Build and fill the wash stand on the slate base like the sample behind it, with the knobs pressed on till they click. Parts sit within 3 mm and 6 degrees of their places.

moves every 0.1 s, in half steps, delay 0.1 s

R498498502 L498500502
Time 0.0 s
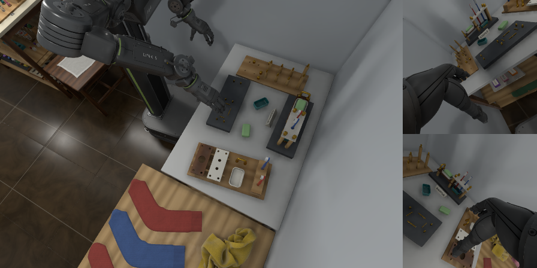C566 R496678362500600500593500464081t513490603i518589604m503590605r489590602l476588586e419584356 L485702463500600500407500536081t513510603i518411604m503411605r489410602l476412586e512604478

B501497498
B503490492
B506480485
B508470477
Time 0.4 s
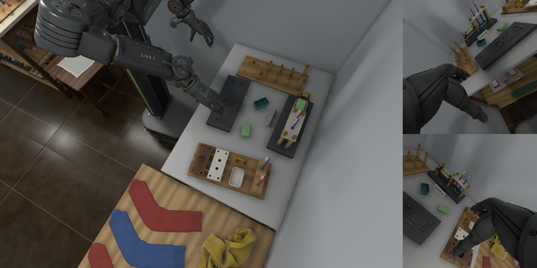C566 R494677359500600500593500463081t513490603i518589604m503590605r489590602l476588586e418583355 L485703461500600500407500537081t513510603i518411604m503411605r489410602l476412586e511604475

B510461470
B512454464
L495498497 B514448459
B515443456
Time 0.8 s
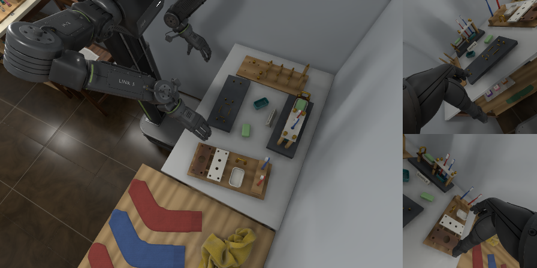C566 R481678334500600500589500455081t513490603i518589604m503590605r489590602l476588586e406583340 L481703437500600500411500545081t513510603i518411604m503411605r489410602l476412586e509604452

B515441454
B515441454
B515442455
B514445458
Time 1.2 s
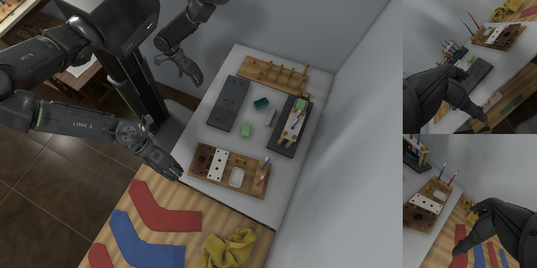C566 R458678301500600501582500443081t513490603i518589604m503590605r489590602l476588586e385583317 L471703403500600500418500557081t513510603i518411604m503411605r489410602l476412586e501604415

B513451461
B511458466
B509465473
B507474481
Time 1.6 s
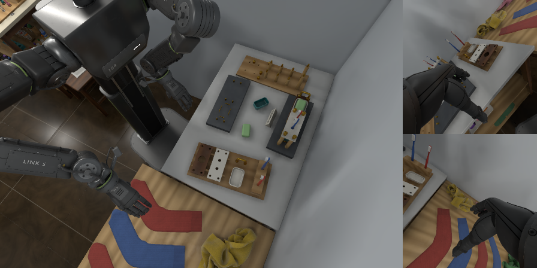C566 R435678277500600501576500435081t513490603i518589604m503590605r489590602l476588586e364583300 L459702377500600501424500565081t513510603i518411604m503411605r489410602l476412586e491604385

B505485488
hold
hold
hold
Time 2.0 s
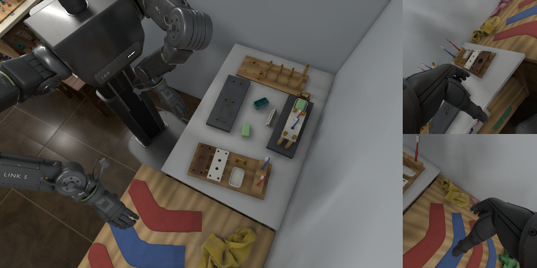C566 R429678271500600501574500432081t513490603i518589604m503590605r489590602l476588586e356583295 L456702370500600501426500568081t513510603i518411604m503411605r489410602l476412586e486604374

hold
hold
hold
hold
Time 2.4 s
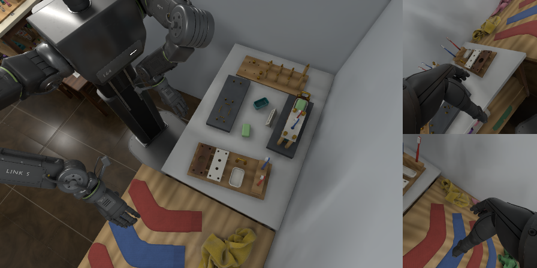C566 R429677272500600500574500433081t513490603i518589604m503590605r489590602l476588586e356583295 L456702371500600500426500567081t513510603i518411604m503411605r489410602l476412586e486604374

Li501500500r500511501l500503502
Lm501500500r500539494l501520506
Li502500500m502500500r501551474l505547495
Lr502539459l506550470
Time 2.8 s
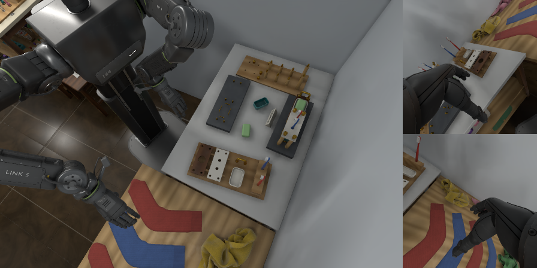C566 R430677272500600500574500433081t513490603i518589604m503590605r489590602l476588586e356583295 L456702371500600500426500567081t513510603i519411604m504411605r489438600l477426591e486604374

Lr502517462l504530461
Lr500503479
R501498504 Lr501501492l500499489
Lr500500498
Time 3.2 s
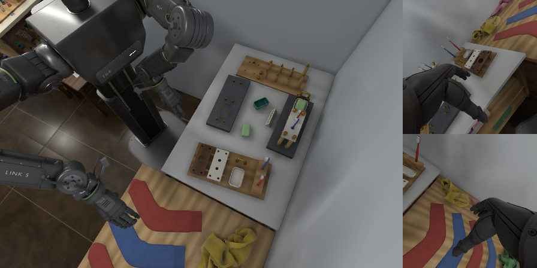C566 R429678271500600500574500433081t513490603i518589604m503590605r489590602l476588586e356583295 L456702370500600500426500567081t513511603i520411604m505411605r491466557l482468553e486604374

L501500504500498500500r500500499
L501502506500494502500l500500499
L501504508503488504500l500500499
L502508512505478507500
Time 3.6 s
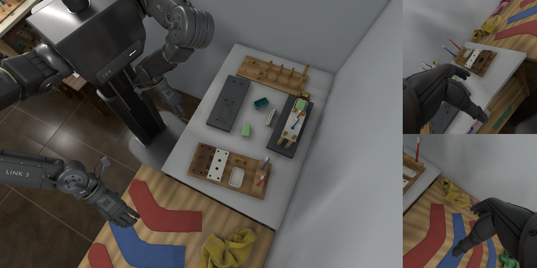C566 R430678272500600500574500433081t513490603i518589604m503590605r489590602l476588586e356583295 L456703371500600501425499566081t513511603i520411604m505411605r491466556l482467551e487604374

L502512514508468511500
L501514520511458514500e525512514
L498518525513448518500e527516516
L492518528516436522500e532516519
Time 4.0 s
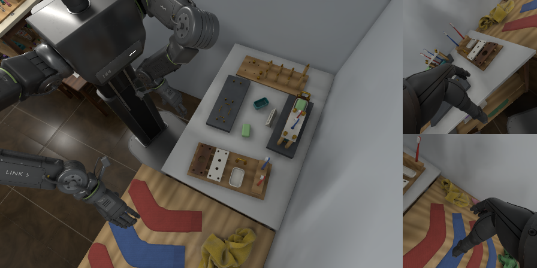C566 R430678272500600500574500433081t513490603i518589604m503590605r489590602l476588586e356583295 L456705373493600505414491550081t513511603i520411604m505411605r491466556l482467551e490606376

L487518531521426527500e537522526
L477516534523414531500e542530532
L469514535526404532500e546530535
L457510534530394536500e549538540
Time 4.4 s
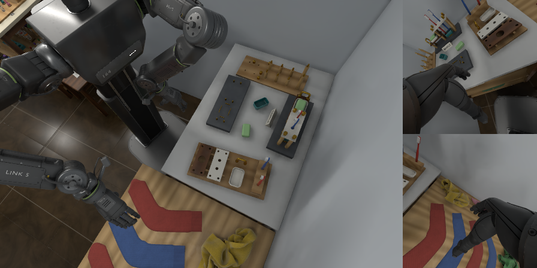C566 R430678272500600500574500433081t513490603i518589604m503590605r489590602l476588586e356583295 L453708378474596509404473507081t513511603i520411604m505411605r491466556l482467551e495610380

L445502525535386539500e550544546
L434490515539376542500e551546552
L427478500544366545500e550546559
L424464480551358548500e551548564
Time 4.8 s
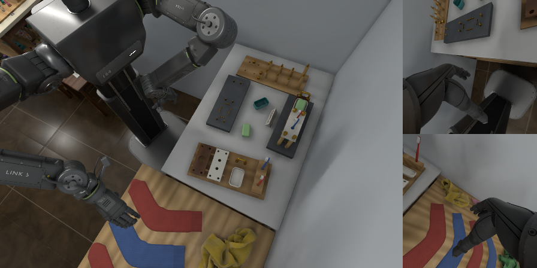C566 R430678272500600500574500433081t513490603i518589604m503590605r489590602l476588586e356584295 L442707381447585499438460433081t513511603i520411604m505411605r491466556l482467551e505618389

L428448457557350551500e551554575
L442434429564346554500e548560581
L466424402571342559500e545560590
L496416377578340566500e540558593
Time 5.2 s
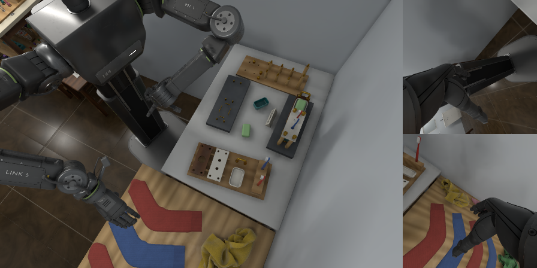C566 R430678272500600500574500433081t513490603i518589604m503590605r489590602l476588586e356583295 L431699373436573476514480403081t513511603i520411604m505411605r491466556l482467551e511625397

L533414359583340575500e532562596
L568416351587346587500e525570599
L595428352585354597500e512584597
L602450368577368607500e496600588
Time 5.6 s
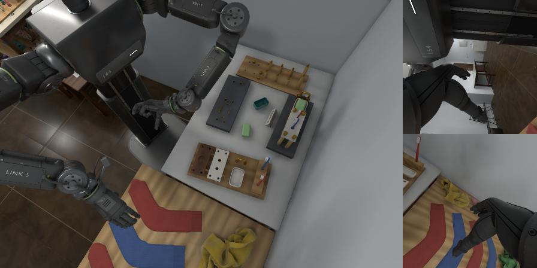C566 R430678272500600500574500433081t513490603i518589604m503590605r489590602l476588586e356584295 L436684348441565452580542458081t513511603i520411604m505411605r491466556l482467551e517634412

L581482391565384609500e474626575
L539514420552404603500e452646563
L499540447544422592500e428656555
L483556468539434579500e412652555
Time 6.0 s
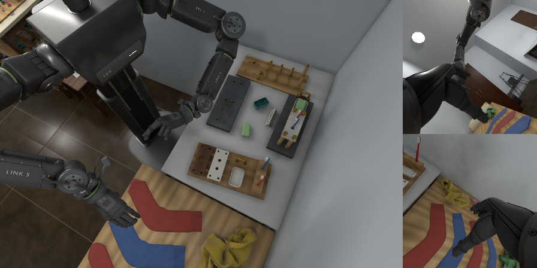C566 R430678272500600500574500433081t513490603i518589604m503590605r489590602l476588586e356584295 L448680329442550436543586528081t513511603i520411604m505411605r491466556l482467551e515652425

L491566483543440566500e399640565
L532570495549442551500
L591566509554444532500
L646558526557448513500
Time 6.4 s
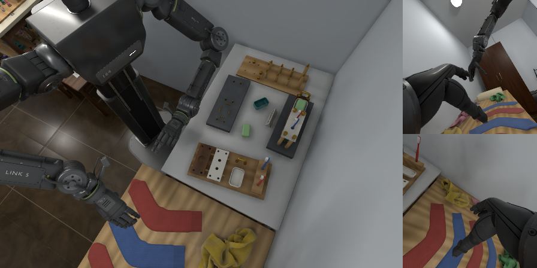C566 R429678272500600500574500433081t513490603i518589604m503590605r489590602l476588586e356583295 L450691325448548429496581559081t513511603i520411604m505411605r491466556l482467551e501675435

L684548548556450497500
L703540572555452489500e468508590
L706534595557454487500e474498585
L698526617557454487500e477490581
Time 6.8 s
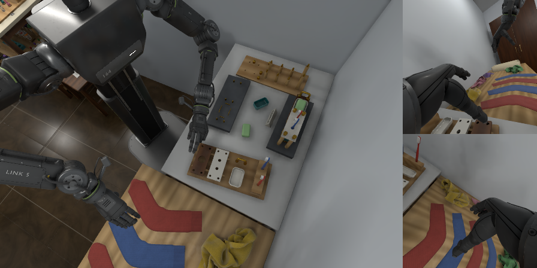C566 R430678272500600500574500433081t513490603i518589604m503590605r489590602l476588586e356584295 L480700333467570437476558578081t513511603i520411604m505411605r491466556l482467551e492681451

L684518634555456487500e478486577
L668510644553456487500e481482570
L651502649551458490500e484480563
L633492652549460492500e487478557
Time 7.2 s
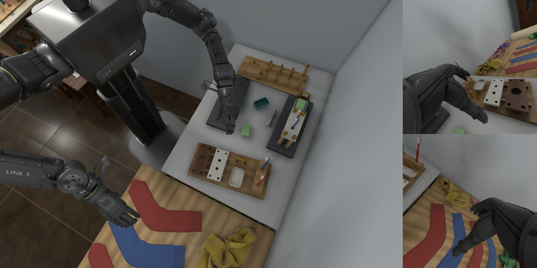C566 R430677272500600500574500433081t513490603i518589604m503590605r489590602l476588586e356584295 L512704355485589456458534584081t513511603i520411604m505411605r491466556l482467551e489678465

L614484649547462492500e488478551
L597478642543464493500e491478544
L579474633537468494500e492478540
L565472621534470494500e494478536
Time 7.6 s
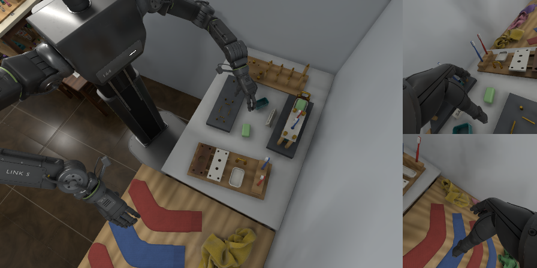C566 R430677272500600500574500433081t513490603i518589604m503590605r489590602l476588586e356584295 L531702380495598478441515579081t513511603i520411604m505411605r491466556l482467551e487674474

L552472607530474495500e497480529
L541472590526478496500e498482523
L530476572520482497500e499486516
L521480555516488497500e500488512
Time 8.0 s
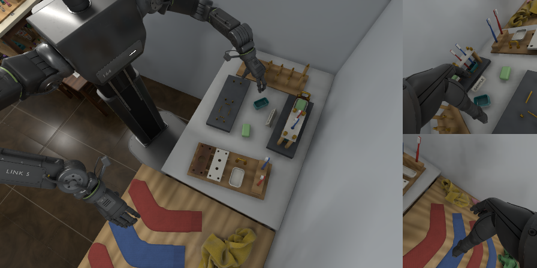C566 R430677272500600500574500433081t513490603i518589604m503590605r489590602l476588586e356583295 L541698400499600495429503570081t513511603i520411604m505411605r491466556l482467551e486670481

L512486538512492498500
L506490521
L502494510
hold
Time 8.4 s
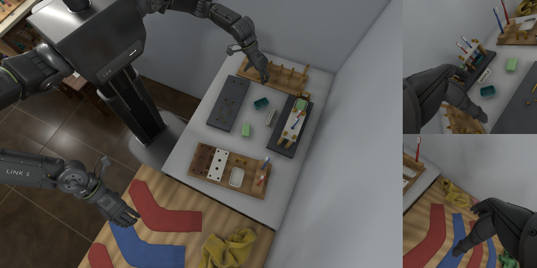C566 R430677272500600500574500433081t513490603i518589604m503590605r489590602l476588586e356583295 L543696405500600500427500568081t513511603i520411604m505411605r491466556l482467551e486669482

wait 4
L496498503
hold
hold
L498498502
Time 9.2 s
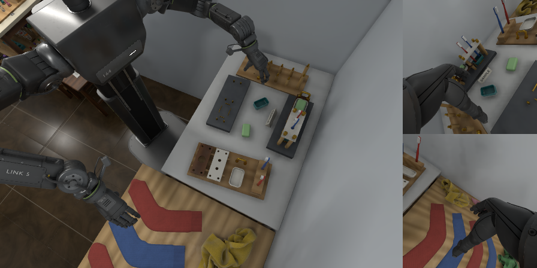C566 R430677272500600500574500433081t513490603i518589604m503590605r489590602l476588586e356584295 L542696405500600500427500568081t513511603i520411604m505411605r491466556l482467551e486669482

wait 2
L502504500500502500500t500495501i500508501m500506500
L507514495500508500500t500489501i500514501m500511500e510490500
L518538487500516500500t500489501i500513500m500512500e515492493
L529562479500526500500t500488500i500510500m500512500
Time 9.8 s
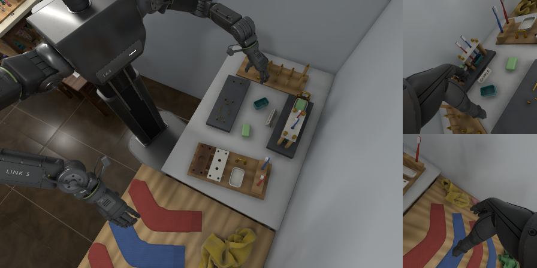C566 R430677272500600500574500433081t513490603i518589604m503590605r489590602l476588586e356583295 L543697404500600500428500570070t513503605i520422605m505419605r491466556l482467551e486668482

L538590473500536500500t500495500i500505500m500505500
L543608468498542498500t500495500m500505500
L543612468498542498500t500495500i500503500l501500499
L540606471498538498500t501483499i499508500m500508499r500500498l501500498
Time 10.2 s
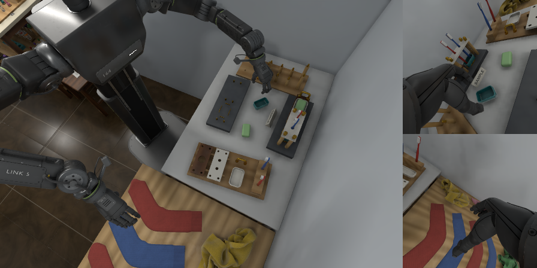C566 R430677272500600500574500433081t513490603i518589604m503590605r489590602l476588586e356584295 L550712400499600500444499583054t513494605i520429605m505428605r491466556l482467551e490669478

L531586479500528498500t500498500i500501500m500501500r501500500l501500500
L520564485500520498500t500503500i500497500r500500501
L509540492r500500501l500500501
L502522498
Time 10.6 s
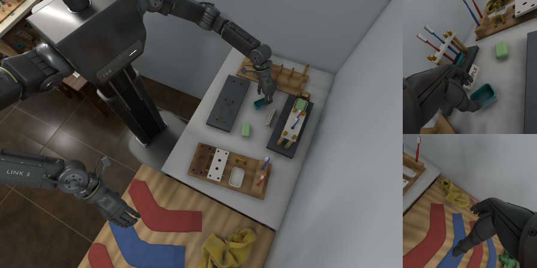C566 R430677272500600500574500433081t513490603i518589604m503590605r489590602l476588586e356584295 L555727396500600500458500591047t513490605i520430605m505430605r492466555l483467550e493673469

L498510500
hold
hold
hold
L498508502
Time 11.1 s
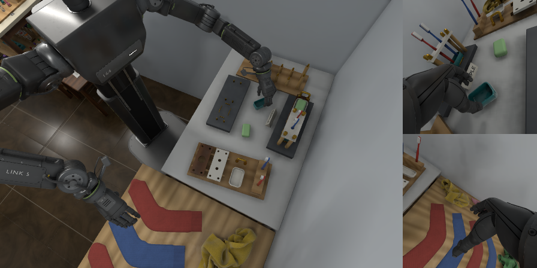C566 R430677272500600500574500433081t513490603i518589604m503590605r489590602l476588586e356584295 L555729396500600500459500591050t513492605i520429605m505429605r492466556l482467550e493674467

L497518505500502500500
L497532505
L496540503
L498540500
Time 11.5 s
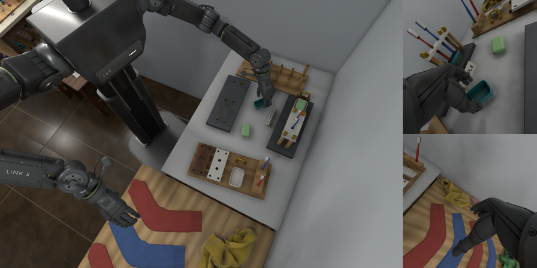C566 R430677272500600500574500433081t513490603i518589604m503590605r489590602l476588586e356583295 L555732396500600500460500592050t513492605i520429605m505429605r492466556l482467550e493674466

L498536500
L498522502
hold
hold
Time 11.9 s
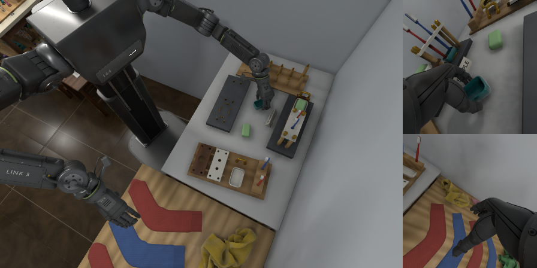C566 R430677272500600500574500433081t513490603i518589604m503590605r489590602l476588586e356583295 L555738396500600500460500592050t513492605i520429605m505429605r492466556l482467550e492676464

Lt500496500i500503500m500503500
Lt500494500i500505500m500505500
Lm500505500
Lt500496500i500505500m500505500
Lt500496500i500505500m500505500
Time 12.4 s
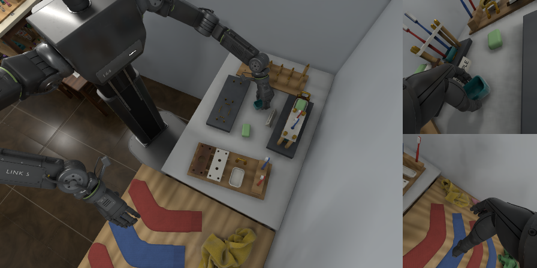C566 R430677272500600500574500433081t513490603i518589604m503590605r489590602l476588586e356584295 L555738396500600500460500592041t513487605i520433605m505434605r492466556l482467550e492676464

Li500505500m500505500
Lt500498500i500501500m500501500
Lt500493499i500502500m500502499r500500499l500500498
Lt501488498i500504499m500504498r500500497
Lt501487498i500505499m500505498l501500498
Lt501487498i499507499m500507499r500500498l501500498
Lm500507499r500500498
Lr500500498l500500498
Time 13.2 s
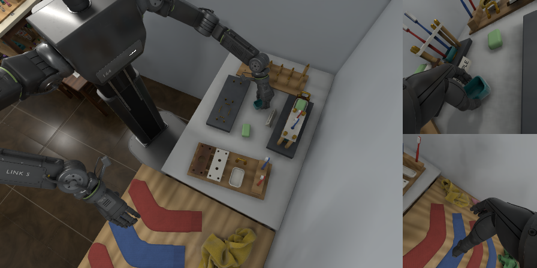C566 R430677272500600500574500433081t513490603i518589604m503590605r489590602l476588586e356583295 L555738396500600500460500592036t513485605i520437605m505437605r492466553l483467548e492676464

Lr500500498l500500498
hold
Lr500500498l500500498
hold
L498494500
L498484500r500499498l500499499
L494466499500496500500
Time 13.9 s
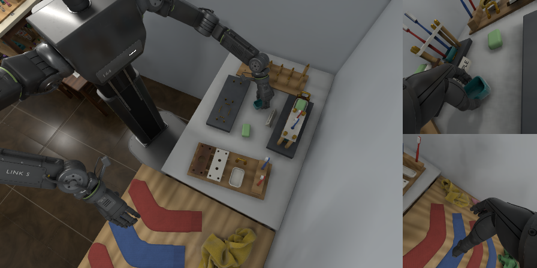C566 R430677272500600500574500433081t513490603i518589604m503590605r489590602l476588586e356584295 L555738396500600500460500592036t513485605i520437606m505437605r492466549l482467544e492676464

L484448499500490500500
L461436494500480500500
L433434487500470500500e466504542
L410442483498462500500r499499499l500499499e449520535
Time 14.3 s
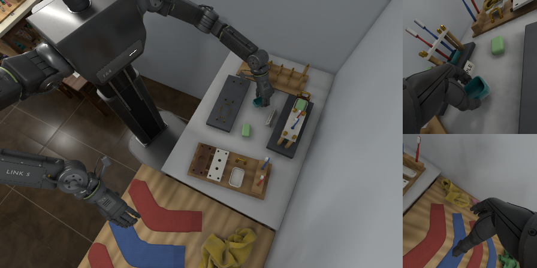C566 R430677272500600500574500433081t513490603i518589604m503590605r489590602l476588586e356583295 L553731396500600500455500589036t513485605i519437606m505437606r492466548l482466544e491675468

L401454480498456500500
L401466480498452500500
L405476479500452502500
L405486479500452502500
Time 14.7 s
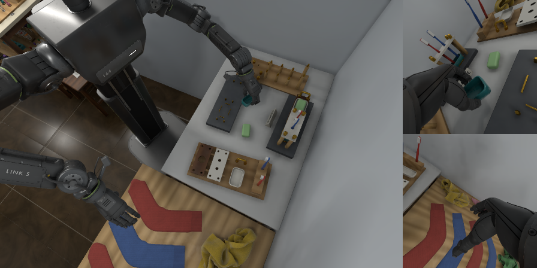C566 R430677272500600500574500433081t513490603i518589604m503590605r489590602l476588586e356583295 L535722392500600500433500574036t513485605i519437606m506437606r491465547l482465543e478681473

L403494480500452502500
L403504480500454500500
L408516481500458500500
L424530484500466500500
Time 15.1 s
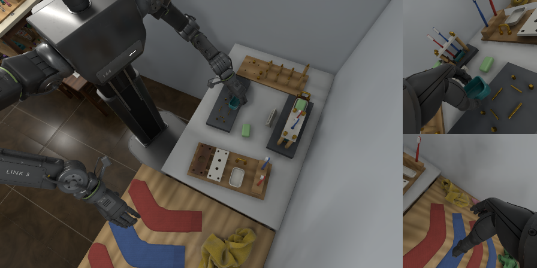C566 R430677272500600500574500433081t513490603i518589604m503590605r489590602l476588586e356583295 L522721389500600500417500556036t513485605i519437606m506437606r491465547l482465543e468688469

L450538490500476500500
L473538496500486500500
L488528500
L496516503
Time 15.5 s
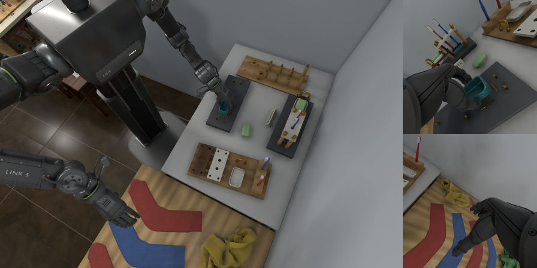C566 R429678272500600500574500433081t513490603i518589604m503590605r489590602l476588586e356583295 L511727387500600500409500541036t513485605i519437606m506437606r491465547l482465543e457693464

hold
hold
hold
hold
L500502502502500502500
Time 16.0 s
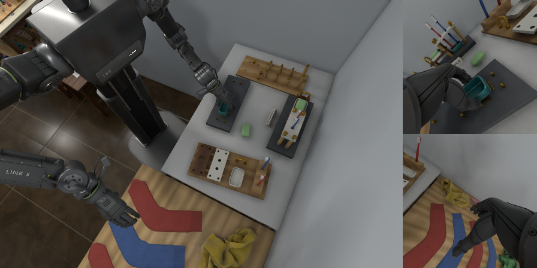C566 R430678272500600500574500433081t513490603i518589604m503590605r489590602l476588586e356583295 L511729387500600500408500540036t513485605i519437606m506437606r491465547l482465543e456693464

L500502502504502501500
L500506502
L500508502
L500512502
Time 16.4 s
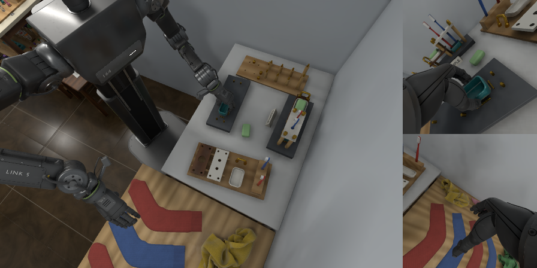C566 R430678272500600500574500433081t513490603i518589604m503590605r489590602l476588586e356584295 L511730387499600502409499541036t513485605i519437606m506437606r491465547l482465543e456693464

L500512502
L498514502
L498512502
hold
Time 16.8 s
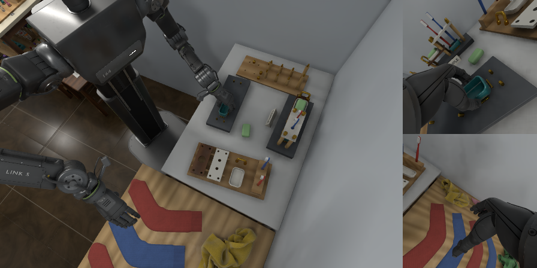C566 R430677272500600500574500433081t513490603i518589604m503590605r489590602l476588586e356583295 L511732387499600502409499541036t513485605i519437606m506437606r491465547l482465543e456693464

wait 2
Lt500490498i500505499m499505498r500499500
L500500502t500497500i500502500m500502500
Lt500501500i500499500m500499500r500501500
L500498502t500501500i500498500m500498500r500501500
L498488502t500501500i500498500m500498500
L500476502t500499500i500504500m500501500r500501509l501502507
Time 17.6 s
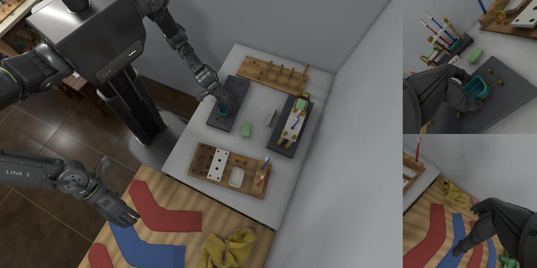C566 R430678272500600500574500433081t513490603i518589604m503590605r489590602l476588586e356584295 L511732387499600502409499541039t513487605i520436606m505436605r491465547l482465543e456693463

L503456506i500505500m500501500
L512444512500502500500i500506500
L532440531t500494499i500501499m500502499r500500502
L556446554500504500500t500489498i500502499m500504499r500500498l500500499
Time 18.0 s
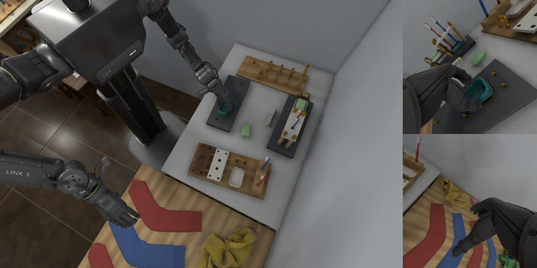C566 R430678272500600500574500433081t513490603i518589604m503590605r489590602l476588586e356583295 L512725388499600502409499541038t513488605i520438606m505436605r491466556l482467549e458692465

L580456576500506500500t501485498i499505499m500506499l500500498
L596466589498508500500t501487498i499507499r500500497
L603476596498508500500l501500498
L606482600498508500500r500500498
